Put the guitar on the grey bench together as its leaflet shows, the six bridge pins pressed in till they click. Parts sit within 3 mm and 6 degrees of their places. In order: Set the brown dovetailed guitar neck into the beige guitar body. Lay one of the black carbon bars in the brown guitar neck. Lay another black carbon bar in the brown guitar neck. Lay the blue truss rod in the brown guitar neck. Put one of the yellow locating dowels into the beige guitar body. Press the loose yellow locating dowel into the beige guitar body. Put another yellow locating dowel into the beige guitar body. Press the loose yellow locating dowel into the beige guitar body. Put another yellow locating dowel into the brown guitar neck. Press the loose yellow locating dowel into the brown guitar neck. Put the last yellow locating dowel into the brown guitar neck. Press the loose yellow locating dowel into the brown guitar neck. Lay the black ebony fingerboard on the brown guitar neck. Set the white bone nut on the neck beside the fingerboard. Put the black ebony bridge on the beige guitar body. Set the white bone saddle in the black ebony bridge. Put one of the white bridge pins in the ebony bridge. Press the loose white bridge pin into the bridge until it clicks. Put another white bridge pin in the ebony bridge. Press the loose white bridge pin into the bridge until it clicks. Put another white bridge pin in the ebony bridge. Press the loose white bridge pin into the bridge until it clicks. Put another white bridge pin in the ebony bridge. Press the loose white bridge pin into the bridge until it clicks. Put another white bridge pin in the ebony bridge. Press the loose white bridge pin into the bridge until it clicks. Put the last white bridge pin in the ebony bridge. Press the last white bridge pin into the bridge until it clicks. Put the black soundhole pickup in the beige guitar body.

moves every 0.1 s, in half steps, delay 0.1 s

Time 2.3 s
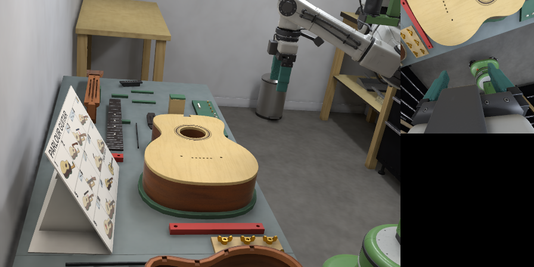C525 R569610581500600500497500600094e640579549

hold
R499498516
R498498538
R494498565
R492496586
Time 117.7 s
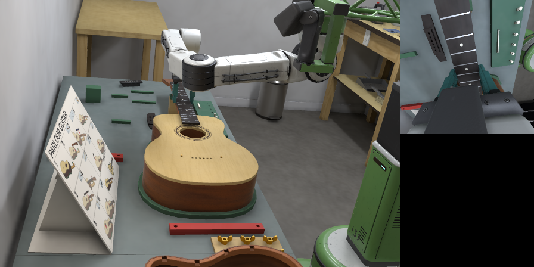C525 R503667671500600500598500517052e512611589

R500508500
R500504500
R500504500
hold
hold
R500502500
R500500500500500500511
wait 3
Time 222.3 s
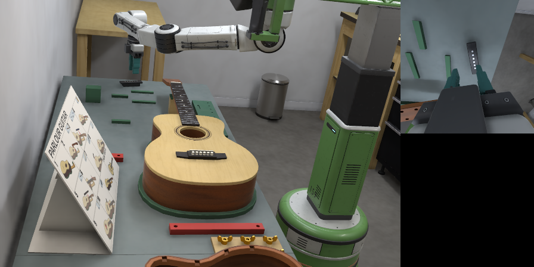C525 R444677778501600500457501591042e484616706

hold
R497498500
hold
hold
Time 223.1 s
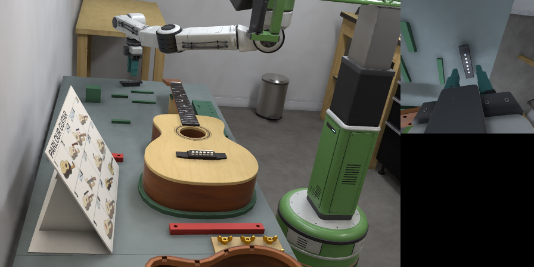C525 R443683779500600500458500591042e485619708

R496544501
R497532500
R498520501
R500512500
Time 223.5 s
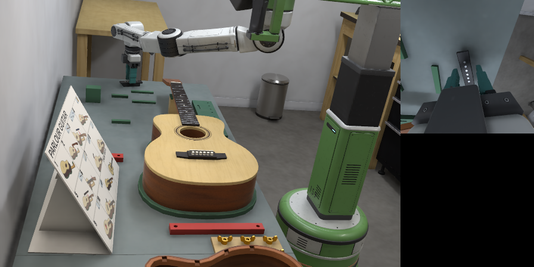C525 R442690779500600500458500591042e486622710

R502506499
hold
hold
R500498500
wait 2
R502500499
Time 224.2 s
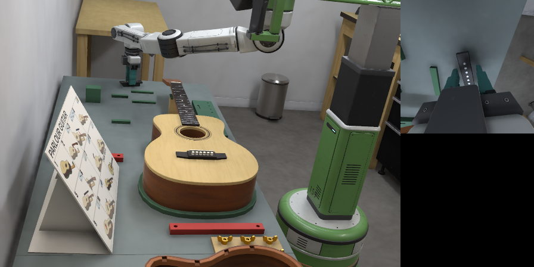C525 R442691779500600500458500591042e487623710

R502500499500500500460
R500500497500500500460
R502498499500500500460
hold
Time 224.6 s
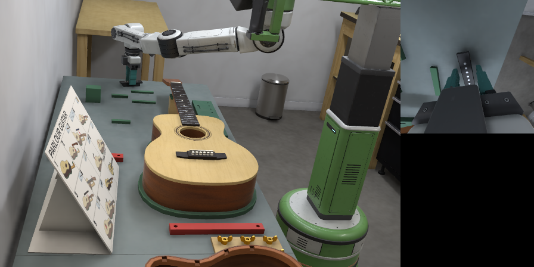C525 R442691779500600500458500591036e486623709

R500498500500500500464
R500500500
hold
hold
R501490502
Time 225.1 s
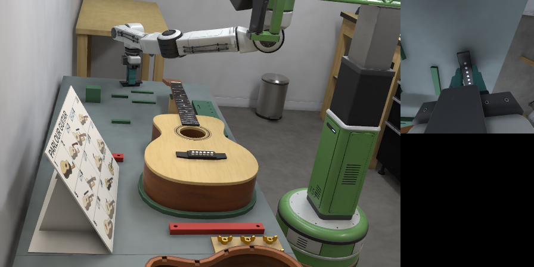C525 R442691779500600500457500591025e486623709

R500474500
R507450483500502500500
R522430451e480476423
R532422421500504500500e479472390
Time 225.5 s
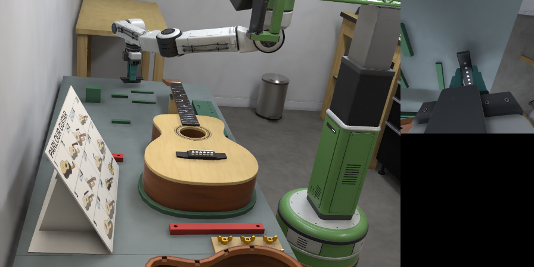C525 R444682775500600500458500591025e484620702

R538424405
R542432400499504498500
R544440396499504498500
R544452393499506498500e514492385
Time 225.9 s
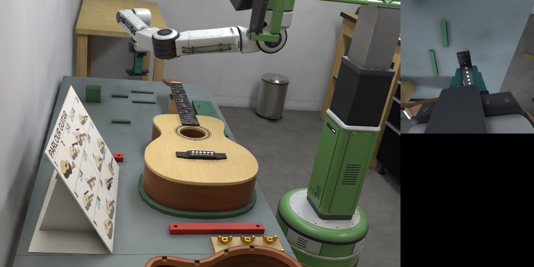C525 R452668754499600500461499592025e483617677

R547462389499506498500e522492385
R547468386499506498500e530494386
R548472383499504498500e535480387
R548476383499504498500e543468387
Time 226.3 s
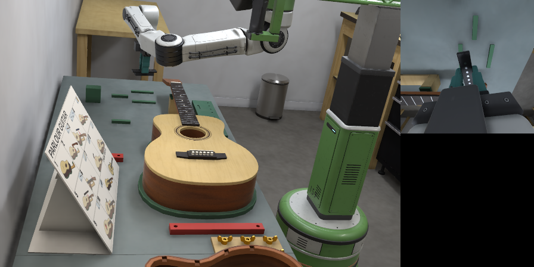C525 R462661731499600500465500594025e489614653

R550480384499506498500e554478386
R550486384e565492391
R549492382499506498500e574502397
R548496383500506500500e584480394
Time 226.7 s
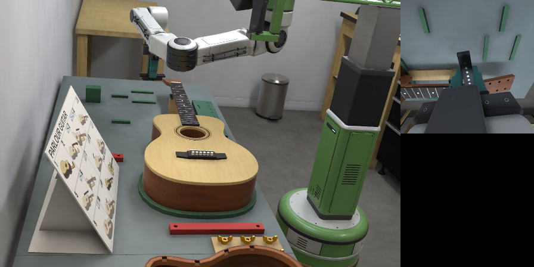C525 R472658706499600500468500595025e502612630

R548498383500506500500e594470397
R549498382499504498500e601478407
R550500384500504497500e608510421
R549500385499506498500
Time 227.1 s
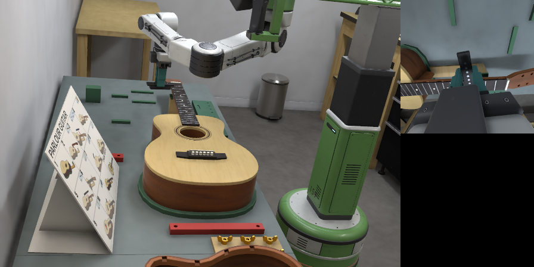C525 R482658682500600500472500596025e523609611

R548498383500506500500
R548498383500506500500
R550498384e629500458
R549498385499504498500e623506470
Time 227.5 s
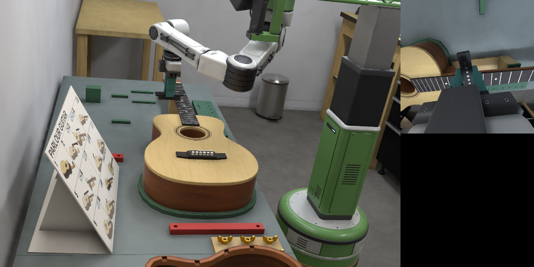C525 R492658657499600501476499597025e550611599

R549500385499506498500e624512479
R547500386500506500500e622492485
R549498385498506501500e615466493
R549498385497506500500e606466498
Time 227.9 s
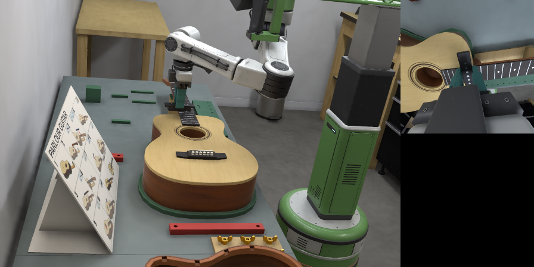C525 R502658633500600500480500598025e575609595

R548498383e597478505
R542498397500504500500e577488509
R534498420500504500500
R522498451
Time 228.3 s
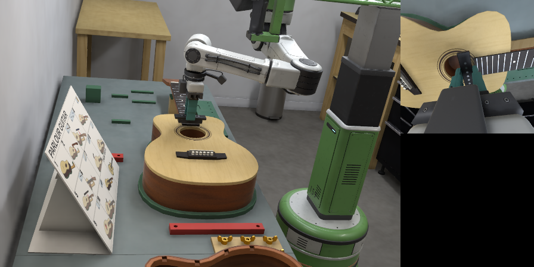C525 R511658612500600500483500599025e592606597

R509498479
hold
hold
hold
hold
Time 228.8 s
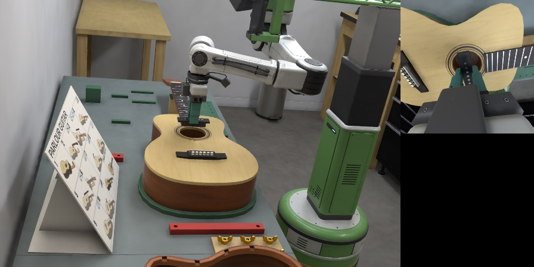C525 R512658609500600500483500599025e594606597

hold
R500500500
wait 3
R500512500
R503524500
R504528499
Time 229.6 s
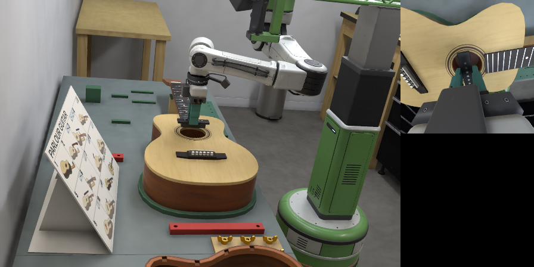C525 R512660609500600500483500599025e594608597

R504522499
R502516499
R500514500
R498512501
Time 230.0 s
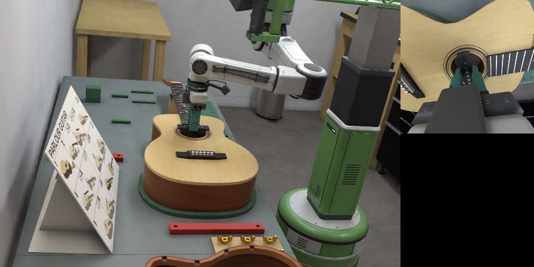C525 R513664609500600500483500599025e595610598

R498512501
R500512500
R500512500
R500508500
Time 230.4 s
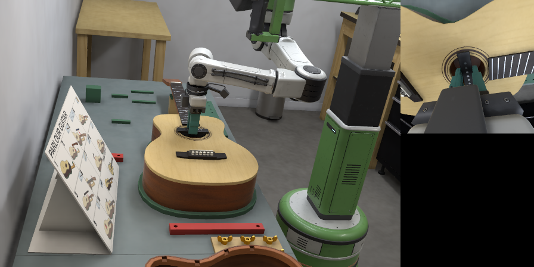C525 R513667609500600500483500599025e594612598

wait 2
R500502500
R500500500500502500510
hold
R498500501500500500500
hold
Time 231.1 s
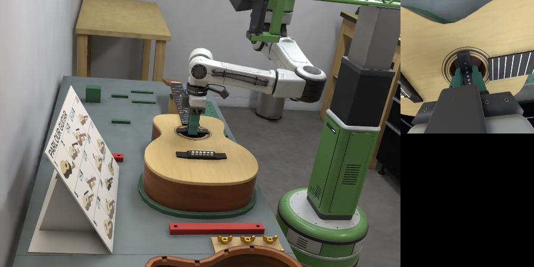C525 R513667609500600500484500599030e594612598

hold
hold
R500486500
R500468500500500500540
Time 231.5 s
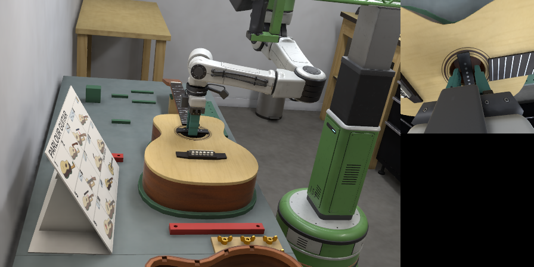C525 R512666609500600500484500599035e594612598

R501444502500500500540e499462496
R501426502500500500540e501448494
R502416499500500500540
R500418500500500500540
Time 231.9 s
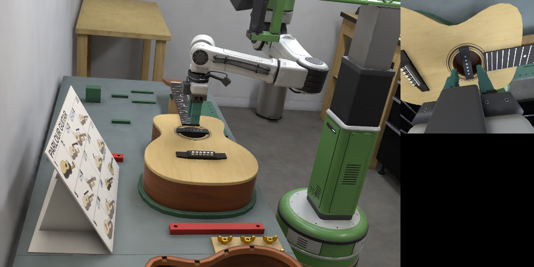C525 R513652609500600500484500599053e594603597

R500430500500500500540
R500450500500500500532
R500474500
hold
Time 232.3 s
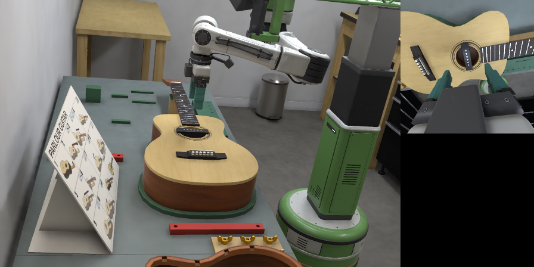C525 R513641609500600500484500599089e593597597

hold
hold
hold
hold
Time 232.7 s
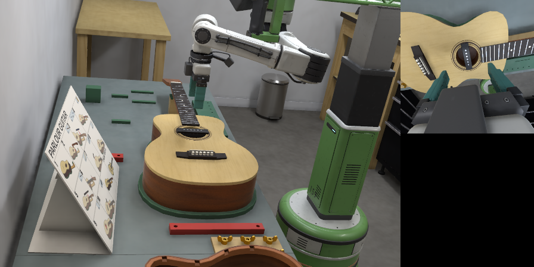C525 R512641609500600500484500599094e593597597

hold
hold
hold
hold
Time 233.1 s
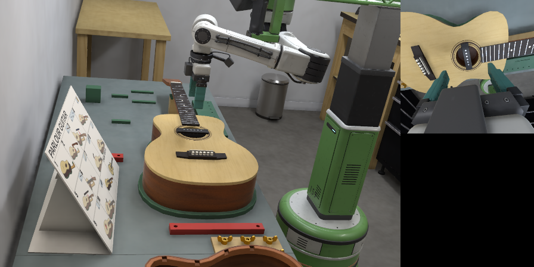C525 R512641609500600500484500599094e593597597

hold
hold
hold
hold
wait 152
done
